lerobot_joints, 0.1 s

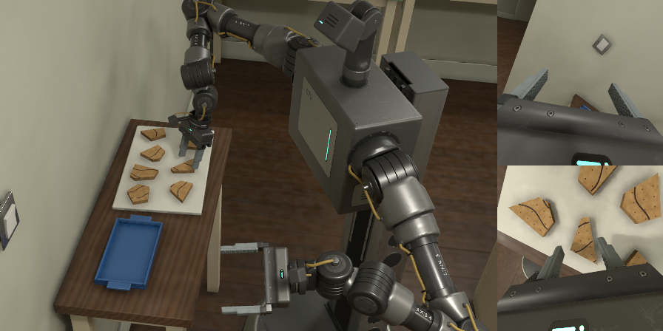R joints 95 61 -119 139 -60 -30 -39, 385 -326 54, 27 10 -96, 33 -94 0, 61. L joints -15 61 34 144 -35 -26 -67, 478 386 336, 96 -28 -7, -22 -88 43, 110. Torso joints 717. Camera 734 1175 1325, -26 -72 -64, -95 31 4
{"right_j1.pos": 95.0, "right_j2.pos": 60.6, "right_j3.pos": -119.0, "right_j4.pos": 139.0, "right_j5.pos": -60.4, "right_j6.pos": -30.2, "right_j7.pos": -38.7, "right_grip.pos": 56, "left_j1.pos": -15.2, "left_j2.pos": 60.7, "left_j3.pos": 34.4, "left_j4.pos": 143.8, "left_j5.pos": -34.9, "left_j6.pos": -26.3, "left_j7.pos": -67.2, "left_grip.pos": 100, "t1.pos": 717.4}

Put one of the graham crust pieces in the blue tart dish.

{"right_j1.pos": 92.4, "right_j2.pos": 60.5, "right_j3.pos": -119.0, "right_j4.pos": 137.6, "right_j5.pos": -58.7, "right_j6.pos": -32.1, "right_j7.pos": -40.5, "right_grip.pos": 56, "left_j1.pos": -15.2, "left_j2.pos": 60.7, "left_j3.pos": 34.4, "left_j4.pos": 143.8, "left_j5.pos": -34.9, "left_j6.pos": -26.2, "left_j7.pos": -67.3, "left_grip.pos": 100, "t1.pos": 717.5}
